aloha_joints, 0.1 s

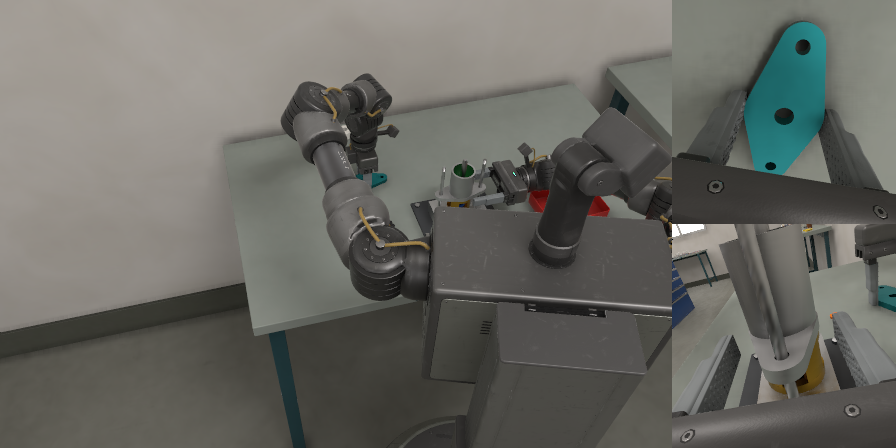R joints 63 18 -82 69 -27 55 -133, 522 69 92, -34 94 0, 94 34 0, 74. L joints 100 30 -125 73 -63 17 65, 614 341 14, 0 0 -100, -94 -35 0, 58. Torso joints 684. Base. Camera -578 223 1172, 66 11 -74, 12 -99 -4
[1.737, 0.522, -2.181, 1.272, -1.102, 0.288, 1.126, 0.52, 1.105, 0.307, -1.439, 1.206, -0.467, 0.952, -2.322, 0.67, 0.684, 0.000, 0.000, 0.000]

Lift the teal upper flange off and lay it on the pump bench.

[1.736, 0.520, -2.182, 1.266, -1.102, 0.292, 1.123, 0.69, 1.081, 0.267, -1.385, 1.210, -0.524, 0.895, -2.353, 0.67, 0.683, 0.000, 0.000, 0.000]
